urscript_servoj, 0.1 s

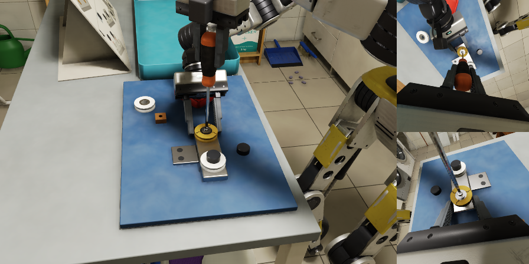R joints 33 33 -40 92 -97 63 -51, 481 -65 32, 15 76 -63, 98 -20 0, 48. L joints 94 -1 -78 64 -92 102 102, 485 -46 214, -1 0 -100, -61 79 1, 29. Torso joints 438. Camera 703 488 530, -27 -71 -65, -94 33 2
servoj([0.5818, 0.5720, -0.6978, 1.5992, -1.6989, 1.1016, -0.8874]) # right
rq_move(145) # right
servoj([1.6329, -0.0114, -1.3697, 1.1102, -1.6001, 1.7841, 1.7811]) # left
rq_move(188) # left
set_torso([0.438])

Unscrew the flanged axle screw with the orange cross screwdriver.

rq_move(168) # right
servoj([1.6374, -0.0111, -1.3777, 1.1116, -1.5952, 1.7801, 1.3109]) # left
rq_move(211) # left
